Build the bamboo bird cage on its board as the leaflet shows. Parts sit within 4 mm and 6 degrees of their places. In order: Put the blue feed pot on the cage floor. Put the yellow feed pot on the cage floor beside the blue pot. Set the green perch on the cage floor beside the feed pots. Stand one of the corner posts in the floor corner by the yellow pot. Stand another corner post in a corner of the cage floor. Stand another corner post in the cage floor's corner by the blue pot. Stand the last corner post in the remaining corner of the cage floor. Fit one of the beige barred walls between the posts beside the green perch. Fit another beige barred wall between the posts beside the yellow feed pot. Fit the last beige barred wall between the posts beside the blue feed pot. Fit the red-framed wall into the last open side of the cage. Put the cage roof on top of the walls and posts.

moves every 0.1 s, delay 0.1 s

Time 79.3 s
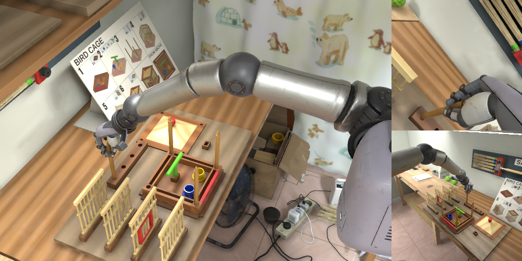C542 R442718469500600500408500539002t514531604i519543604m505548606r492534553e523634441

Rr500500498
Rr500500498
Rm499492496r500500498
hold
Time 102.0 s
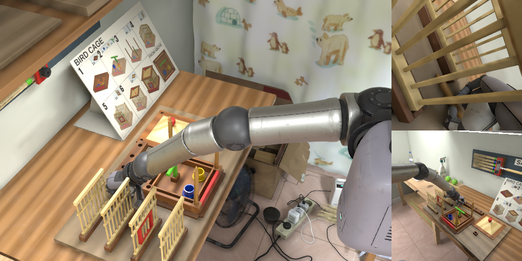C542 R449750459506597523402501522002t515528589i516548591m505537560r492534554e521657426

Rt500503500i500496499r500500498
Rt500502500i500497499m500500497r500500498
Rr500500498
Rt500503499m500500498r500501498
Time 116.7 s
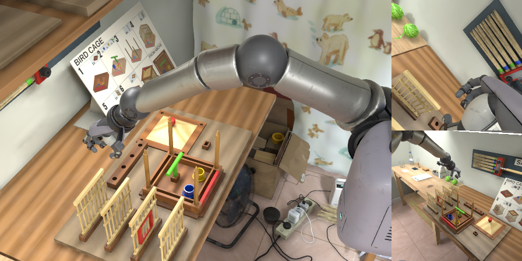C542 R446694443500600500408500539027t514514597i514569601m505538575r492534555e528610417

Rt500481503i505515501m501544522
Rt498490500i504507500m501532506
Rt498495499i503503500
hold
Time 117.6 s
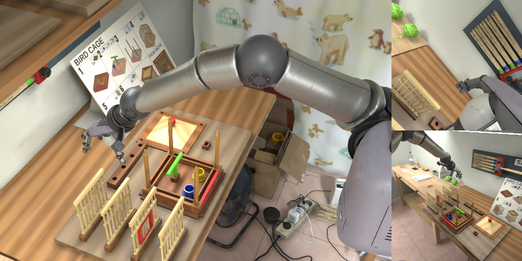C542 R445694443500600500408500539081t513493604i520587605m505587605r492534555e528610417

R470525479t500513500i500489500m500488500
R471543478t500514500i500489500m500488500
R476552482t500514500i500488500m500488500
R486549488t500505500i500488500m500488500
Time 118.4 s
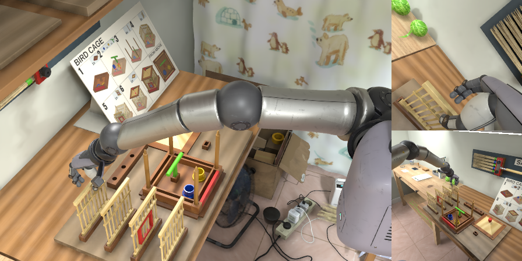C542 R434713436500600500408500539029t513519605i520560606m505561605r492534555e521633414

Rt500502500i500498500m500498500r500501500
Rt500509498i499495499m500495499r500500499
Rt500497501i500501500m501500500r500500501
Rt500501500i500497500m500497500
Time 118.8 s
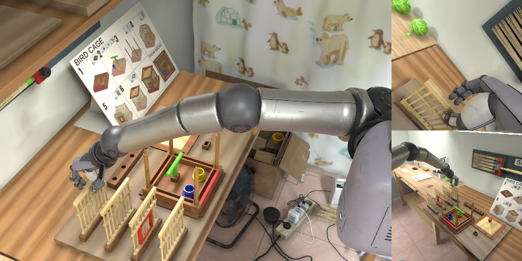C542 R434714436500600500408500539019t513525604i520556605m505557605r492534555e520634414

Rt500501501i501497501m500496501
hold
Rt500503500i500495500m500495500
Rt500504500i500494500m500494500
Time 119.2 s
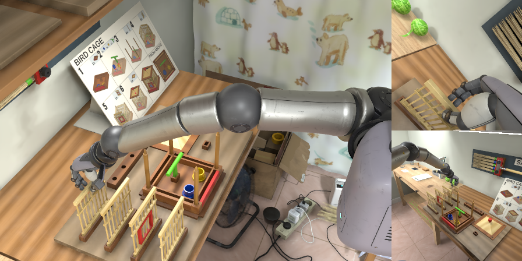C542 R434714436500600500408500539014t513526604i520553606m505553606r492534555e520634414

Rt500504500i500494500m500494500
Rt500504500i500494500m500495500
Rt500499500i500495499
Rt500508498i499495498m500496498
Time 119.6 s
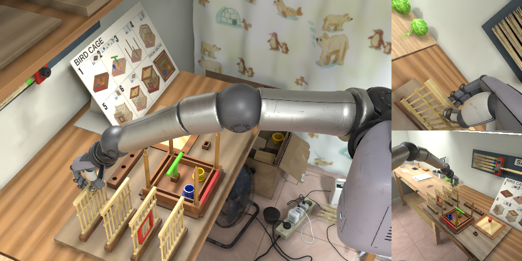C542 R434714436500600500408500539006t513529605i521547606m505547606r492534555e520634414

Rt501517494i498493497m500494496r500500498
Rt502523490i497491496m499492495
Rr500500497
Rt503521491i497489495m499490495
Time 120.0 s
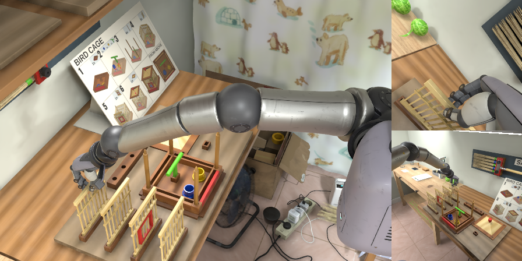C542 R434714436500600500408500539003t513530604i520546606m505546605r492534554e520634414

R501499499r500500498
Rr500500498
hold
Rr500500498
Rr500498501
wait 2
Rr500498502
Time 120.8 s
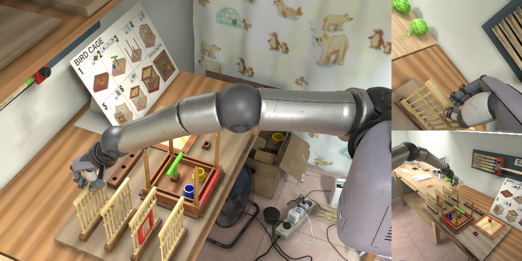C542 R434714436500600500408500539003t513530604i519546605m505546605r492532551e520634414

hold
Rr500498502
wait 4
R501490499
R501480500
R504464503
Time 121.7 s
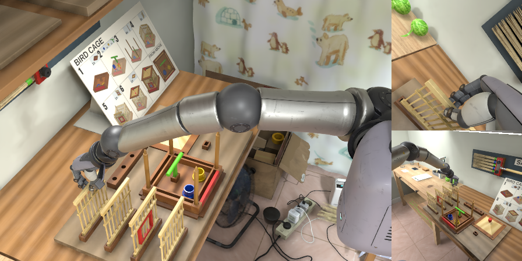C542 R434713436500600500408500539003t513530604i519546605m505546605r492529554e520634414

R509454508
R520455522
R532465535
R541478546
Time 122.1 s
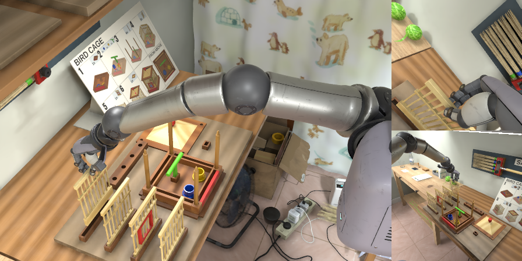C542 R437701439500600500408500540003t513530604i519546605m505546605r492529554e523624415

R547487551500500499500
R549492553
R549494553
R549495553
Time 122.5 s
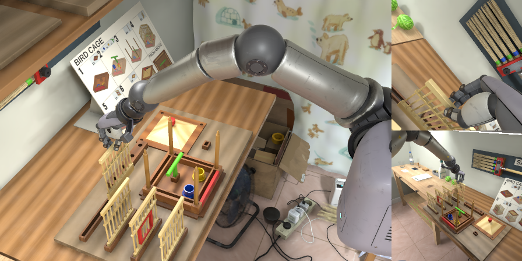C542 R451696456500600500408500540003t513530604i519546605m505546605r492529554e529610425

R549496552
R545504547
R538513540
R526520527
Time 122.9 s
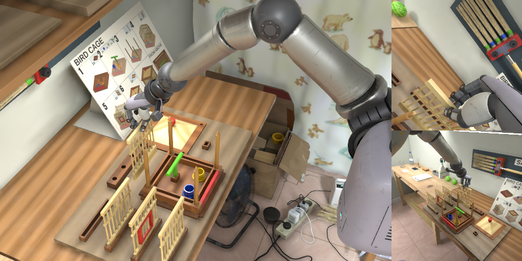C542 R465696472500600500408500540003t513531604i519546605m505546605r492529554e537603441

R514521515
R506516505
hold
hold
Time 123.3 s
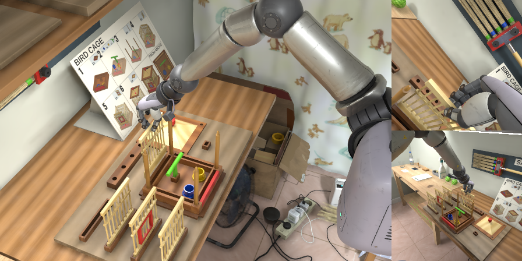C542 R470702477500600500408500540003t513531604i519546605m505546605r492529554e539605449

hold
hold
R501499499
R503499498
R505500497501500501500
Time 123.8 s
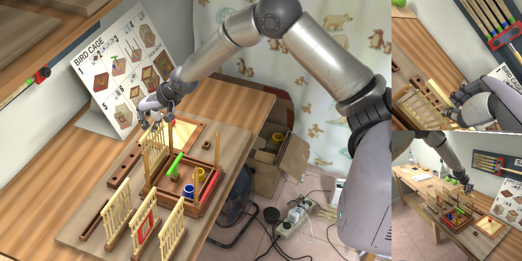C542 R470703477500600500408500540003t513531604i519546605m505546605r492529554e539605449

R507500496501499502500
R507499496
R508499496500499502500
R508499496500500502500
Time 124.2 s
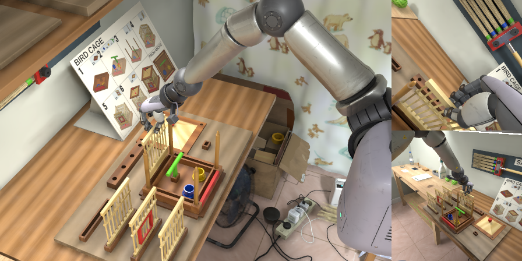C542 R472703477499600501408499539003t513531604i519546605m505546605r492529554e540605450

R508499496500500502500
R507500496
R505502497
R503504498
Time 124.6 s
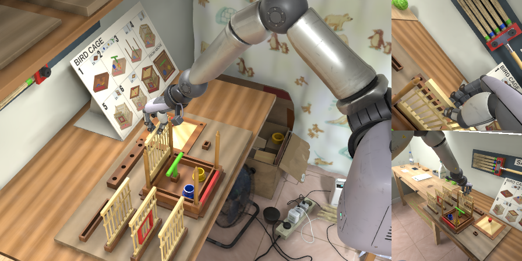C542 R474703476497600501408497539003t513531604i519546605m505546605r492529554e542603451

R502505498
R501506499
R501506499
R501506499
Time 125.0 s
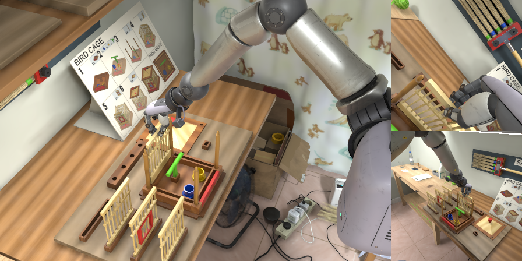C542 R474705476497600501408497539003t513531604i519546605m505546605r492529554e542604451

R501506499
R501506499
R500506499
R500506499
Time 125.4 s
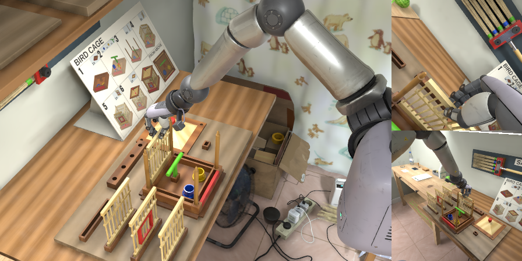C542 R474707476497600501408497539003t513530604i519546605m505546605r492529554e541605452

R500506499
R501506499
R501506499
R501506498
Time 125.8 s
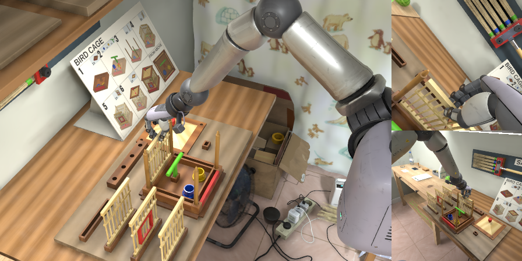C542 R474710476497600501408497539003t513531604i519546605m505546605r492529554e540607453

hold
hold
R500500499
hold
hold
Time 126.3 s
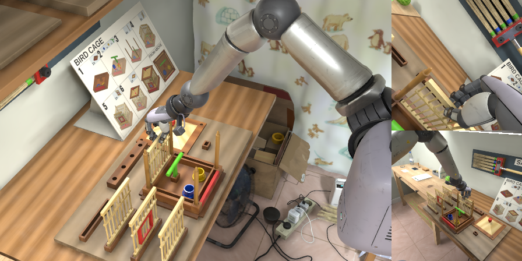C542 R474711476497600501408497539003t513531604i519546605m505546605r492529554e539608453

hold
R501500499e503501505
Re505502509
hold
Re508504515
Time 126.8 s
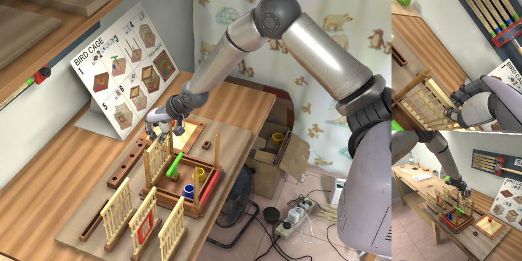C542 R474711476497600501408497539003t513531604i519546605m505546605r492529554e540608454

Re510504517
Re512506520
Re513507521
Re514509523
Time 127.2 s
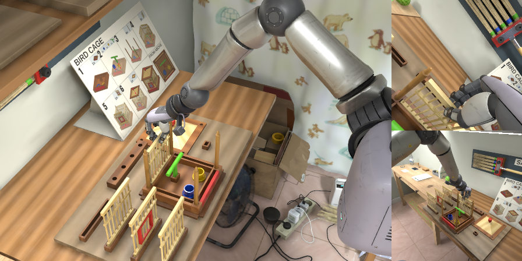C542 R474711476497600501408497539003t513530604i519546605m505546605r492529554e543609459

Re516512526
Re519516529
Rt502513495i499493497m500494497r500499501e520518529
Rt500502500i500499500m500499500r500500501
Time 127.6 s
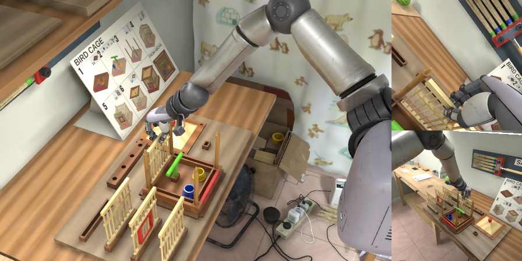C542 R474711476497600501408497539003t513530604i519546605m505546605r492529554e547612466

Rt500499500i500501500m500501500r500500499
Rt500498500i500502500m500503500r500501499
Rt500497500i500504500m500504500
Rt500494500i500508500m500507500
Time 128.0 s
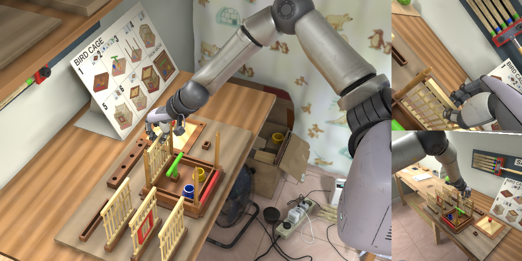C542 R474711476497600501408497539007t513528604i520548606m505548605r492530554e551615471

Rt500492500i500510500m500509500r500502501
Rt500495500r500503502
Ri500504500
Rr500502501
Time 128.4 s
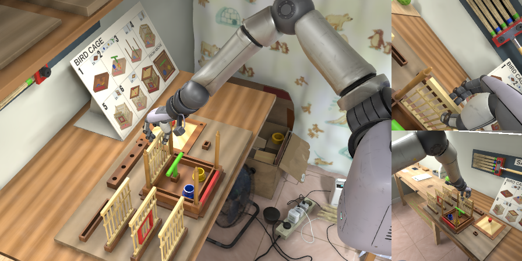C542 R474711476497600501408497539023t513521605i520557606m505557605r492532555e551616471

hold
hold
R500496499
R500488499
R498480494
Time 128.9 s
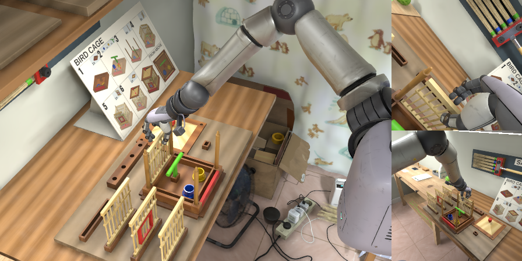C542 R474711476497600501408497539024t513521605i520558606m505558605r492533555e551615471

R494471484
R487470471
R479476457
R474486446500500499500
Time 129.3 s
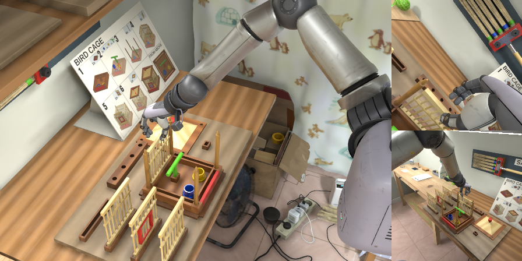C542 R473704472497600500408497539024t513521605i520558606m505558605r492533555e550609466

R471493439e471497464
R469496436e470501463
R469496435500500499500e471505463
R470499435
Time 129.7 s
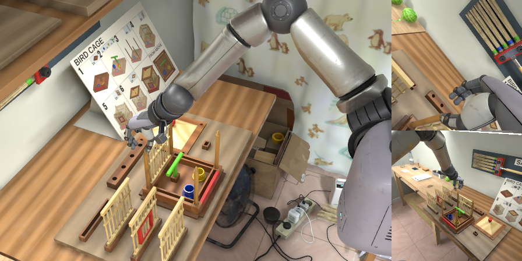C542 R464701455498600501408498539024t513521605i520558606m505558605r492533555e542607455

R470503436500500498500
R473512441
R479526454
R486536468
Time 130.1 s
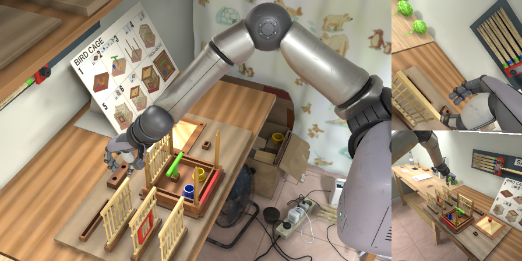C542 R455701436500600501408499539024t513521605i520558606m505558605r492533555e533610444

R493536483
R497528492
hold
R501507499
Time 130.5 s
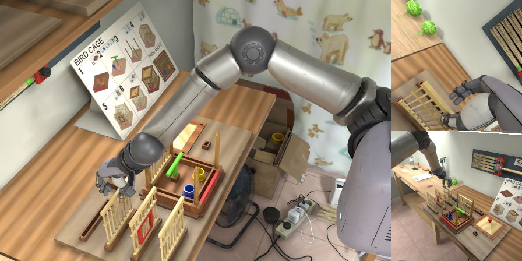C542 R451712428500600501408500539024t513521605i520558606m505558605r492533555e527618438

hold
hold
hold
Rt500506500i500494500m500495500
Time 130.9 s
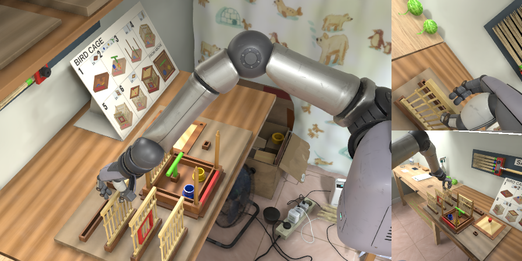C542 R451714428500600500408500539024t513521605i520558606m505558605r492533555e526620437

hold
Ri500493500m500495500
Rt500505500i500493500m500495500
Rt500504500i500493500m500495500
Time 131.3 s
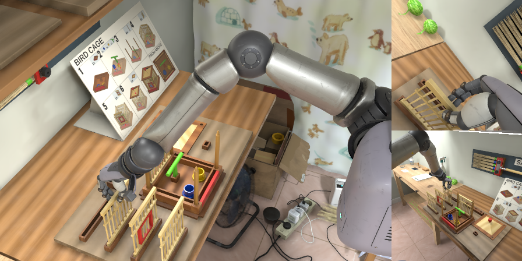C542 R451714428500600501408500539013t513526605i520551606m505552605r492533555e526620437

Rt500505500i500493500m500495500
Rt500505500i500494499m500494500
Rt500500499i499498499m500494500
Rt500504498i499495498m500499499
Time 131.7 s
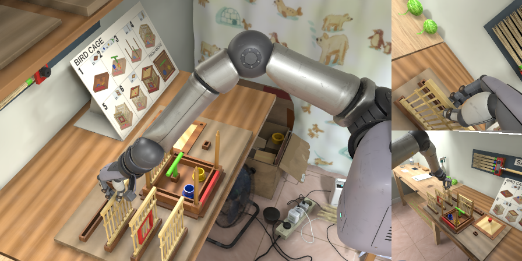C542 R451714428500600501408500539005t513529605i521546606m506546606r492533555e526620437

Rt501514495i498492497m499497497r500501499
Rt502522492i498489496m499494495r500500497
Rt503524490i497487495m499491495
Ri496487495r500500498
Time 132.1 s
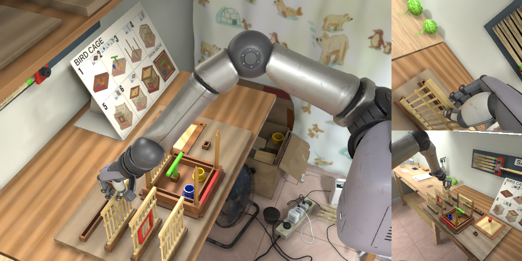C542 R451714428500600501408500539003t513530604i522545606m505546605r492534554e526620437

Rt502523491r500500498
Rr500500498
hold
Rr500500498
hold
Ri496486494r500500498
Ri496489496r500498502
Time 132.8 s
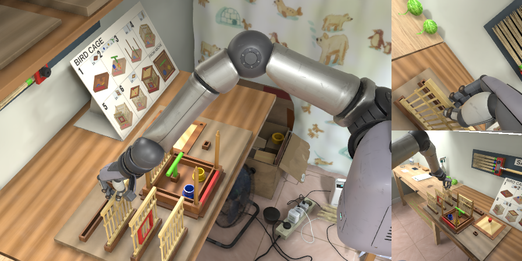C542 R451714428500600501408500539003t513530605i521545606m505545605r492534550e526620437

Rm500492496
hold
Ri497488495r500498502
hold
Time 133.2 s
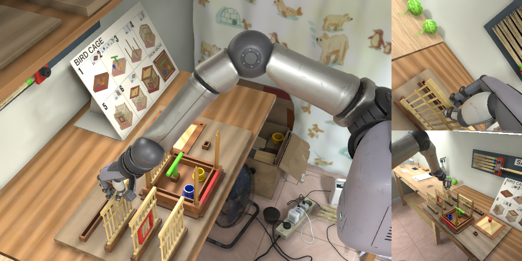C542 R451714428500600500408500539003t513531605i520546607m506546605r492532552e526620437

Rr500498502
hold
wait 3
R501490499
R500478499
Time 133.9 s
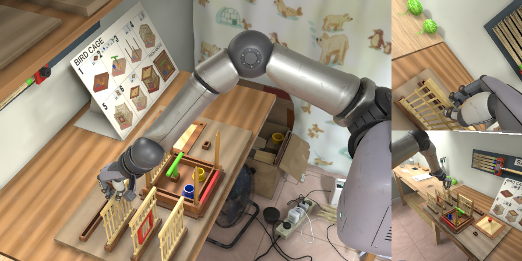C542 R451714428500600501408500539003t513530605i522545606m506546605r492529554e526620437

R500459499
R501444499
R501431499
R502425499
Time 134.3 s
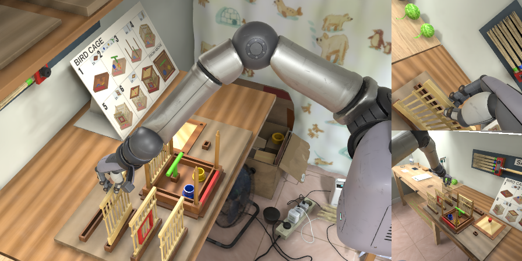C542 R451705428500600501408499539002t512531605i522545606m506546605r492529554e529614439

R502422499
R503423500500501500500
R509438508500507500500
R517456518500515500500e522477504
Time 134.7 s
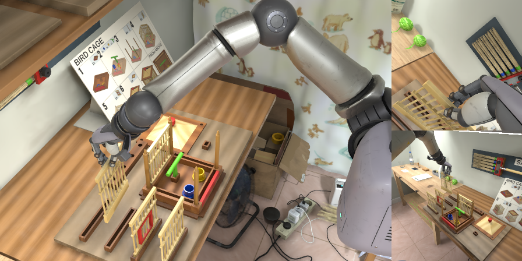C542 R451682428499600501408499539002t512531605i522545606m506547605r492529554e537604443

R524474527500521499500e520479502
R527485532500524500500e519481501
R529491534500526500500e517484501
R529494535500527500500e516486502
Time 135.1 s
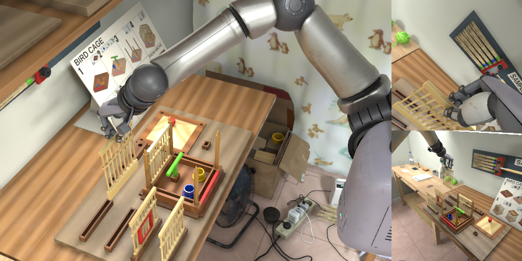C542 R457670435500600500416500555002t512531605i522545606m506547605r492529554e544598444

R529495535500527500500e515488502
R529495535500527500500
R529495535500527500500
R530494535500527500500
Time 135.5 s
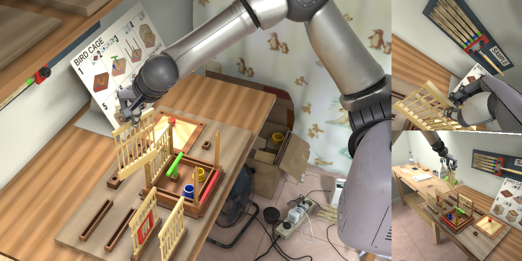C542 R466669446500600500435500576002t512531605i522545606m506547605r492529554e548593445

R530494535500526499500
R530495534500526499500
R529495534501526499500
R529495534501527500500
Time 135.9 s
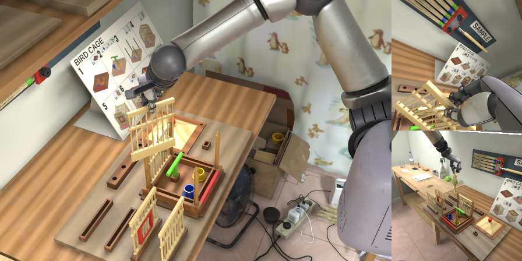C542 R474667458500600500459500591002t512531605i522545606m506547605r492529554e553591447

R529494534501527500500
R529494534500527500500e509497504
R530495535500527500500e508498504
R529494535500526500500
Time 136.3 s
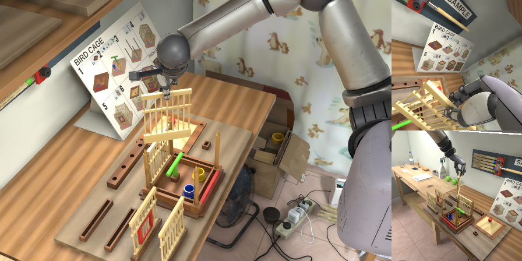C542 R483666469500600500487500599002t512531605i522545606m506547605r492529554e556590449

R529494534500526500500
R529494534500526500500
R529496534500527499500
R528501533500526499500
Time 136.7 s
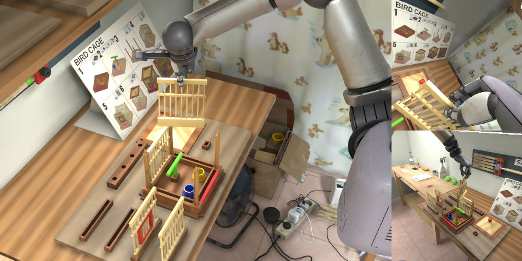C542 R492665480500600500515500599002t512531605i522545606m506547605r492529554e558590451

R521521525501520499500
R514544515501512500500
R507563506e476520507
R503572501e471525506
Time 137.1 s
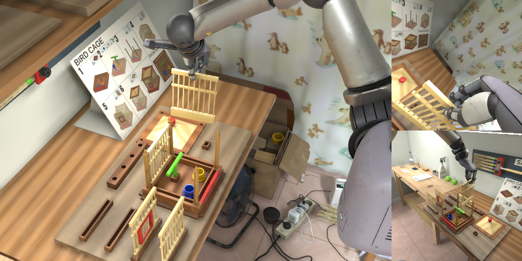C542 R499669489500600500538500593002t512531605i522545606m506547605r492529554e558592454

R501574499e468528505
R501570499500500500500e469531505
R501557499
R501542499
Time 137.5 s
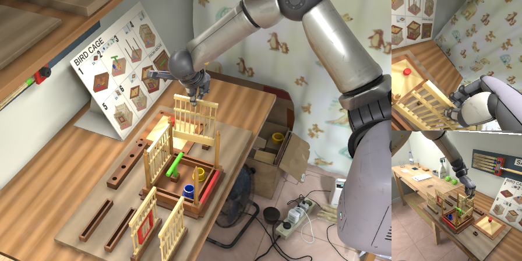C542 R499692490500600500539500592002t512531605i522545606m506547605r492529554e548600456

R501525498
hold
hold
hold
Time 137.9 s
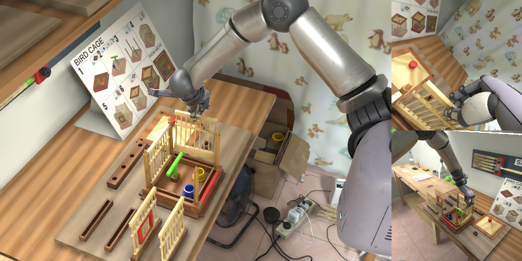C542 R500703490500600500539500592002t512531605i522545606m506547605r492529554e544606457

hold
hold
R499499497500502500500
R498499496501503499500
R498499494501505498500
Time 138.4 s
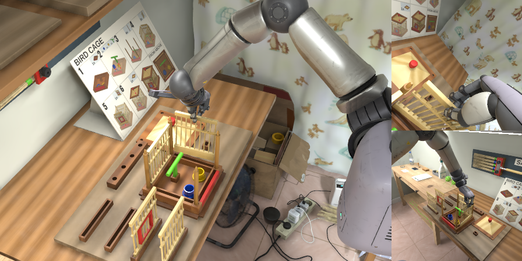C542 R500703489500600500540500592002t512531605i522545606m506547605r492529554e543606457

R498500493501505498500
R497500493501505498500
R497500493501505498500
R497499493502505498500
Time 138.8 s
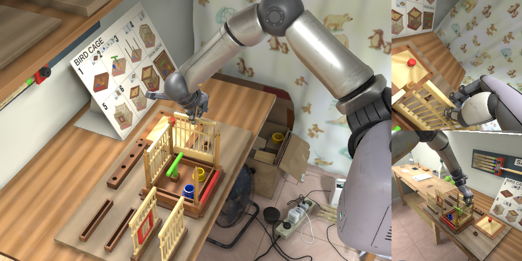C542 R499703488502600501545498590002t512531605i522545606m506547605r492529554e541608455

R498500493501505498500
R499502495501504499500
R499503497
R500505498
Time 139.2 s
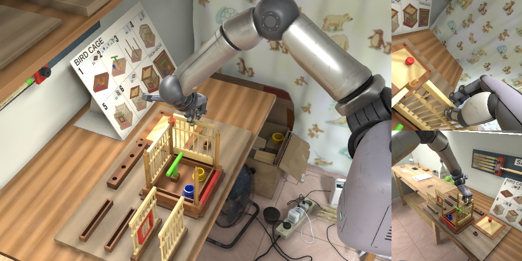C542 R498704486504600502549496587002t512531605i522545606m506547605r492529554e539609454

R500505498
R501506498
R500506499
R501506499
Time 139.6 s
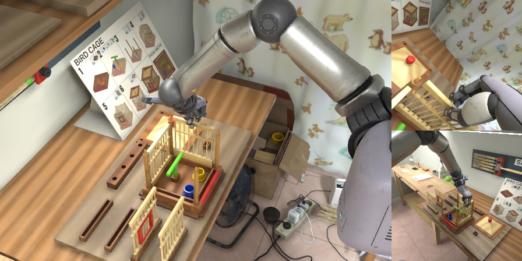C542 R498706486504600502549496587002t512531605i522545606m506547605r492529554e538611454

R501506499
R501506499
R501506499
R500506499
